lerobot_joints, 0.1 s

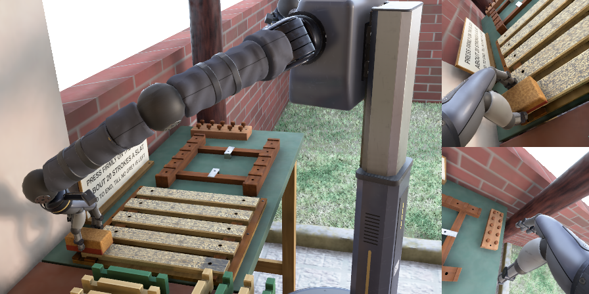R joints 45 70 -36 144 56 -91 61, 407 -253 285, 0 0 -100, 100 0 0, 96, tips 15 -12 123, 21 106 124, 4 106 125, -13 107 122, -28 104 102. L joints 61 67 -100 41 150 -73 -121, 427 571 40, 0 0 -100, -28 96 0, 48, tips 15 -14 124, 24 -77 125, 7 -77 125, -10 -43 56, -22 -42 51. Torso joints 773. Base. Camera -423 1211 691, 52 -76 -39, -83 -55 -5
{"right_j1.pos": 44.7, "right_j2.pos": 69.6, "right_j3.pos": -36.0, "right_j4.pos": 143.7, "right_j5.pos": 56.1, "right_j6.pos": -91.2, "right_j7.pos": 61.3, "right_grip.pos": 100, "right_thumb_x.pos": 14.9, "right_thumb_y.pos": -12.1, "right_thumb_z.pos": 123.1, "right_index_x.pos": 21.1, "right_index_y.pos": 105.7, "right_index_z.pos": 124.2, "right_middle_x.pos": 3.9, "right_middle_y.pos": 106.3, "right_middle_z.pos": 125.3, "right_ring_x.pos": -12.5, "right_ring_y.pos": 106.7, "right_ring_z.pos": 121.6, "right_little_x.pos": -28.2, "right_little_y.pos": 104.4, "right_little_z.pos": 102.2, "left_j1.pos": 61.1, "left_j2.pos": 67.3, "left_j3.pos": -100.0, "left_j4.pos": 41.1, "left_j5.pos": 149.9, "left_j6.pos": -73.5, "left_j7.pos": -121.4, "left_grip.pos": 50, "left_thumb_x.pos": 15.4, "left_thumb_y.pos": -14.2, "left_thumb_z.pos": 124.0, "left_index_x.pos": 24.1, "left_index_y.pos": -76.9, "left_index_z.pos": 125.2, "left_middle_x.pos": 7.4, "left_middle_y.pos": -77.0, "left_middle_z.pos": 124.7, "left_ring_x.pos": -9.9, "left_ring_y.pos": -43.4, "left_ring_z.pos": 55.7, "left_little_x.pos": -21.9, "left_little_y.pos": -42.0, "left_little_z.pos": 50.8, "t1.pos": 773.4, "forward.pos": 0.0, "left.pos": 0.0, "turn_left.pos": 0.0}

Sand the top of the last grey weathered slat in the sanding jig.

{"right_j1.pos": 45.2, "right_j2.pos": 69.2, "right_j3.pos": -36.0, "right_j4.pos": 144.1, "right_j5.pos": 56.2, "right_j6.pos": -92.0, "right_j7.pos": 61.6, "right_grip.pos": 100, "right_thumb_x.pos": 14.9, "right_thumb_y.pos": -12.0, "right_thumb_z.pos": 123.1, "right_index_x.pos": 21.1, "right_index_y.pos": 105.6, "right_index_z.pos": 124.3, "right_middle_x.pos": 3.9, "right_middle_y.pos": 106.3, "right_middle_z.pos": 125.3, "right_ring_x.pos": -12.6, "right_ring_y.pos": 106.7, "right_ring_z.pos": 121.6, "right_little_x.pos": -28.2, "right_little_y.pos": 104.3, "right_little_z.pos": 102.2, "left_j1.pos": 58.7, "left_j2.pos": 72.5, "left_j3.pos": -98.5, "left_j4.pos": 50.4, "left_j5.pos": 148.8, "left_j6.pos": -68.7, "left_j7.pos": -120.7, "left_grip.pos": 34, "left_thumb_x.pos": 18.9, "left_thumb_y.pos": -59.2, "left_thumb_z.pos": 109.0, "left_index_x.pos": 21.7, "left_index_y.pos": -55.1, "left_index_z.pos": 120.1, "left_middle_x.pos": 5.9, "left_middle_y.pos": -55.1, "left_middle_z.pos": 117.8, "left_ring_x.pos": -10.0, "left_ring_y.pos": -42.7, "left_ring_z.pos": 55.9, "left_little_x.pos": -21.4, "left_little_y.pos": -41.6, "left_little_z.pos": 51.2, "t1.pos": 772.9, "forward.pos": -0.2, "left.pos": 0.0, "turn_left.pos": 0.0}
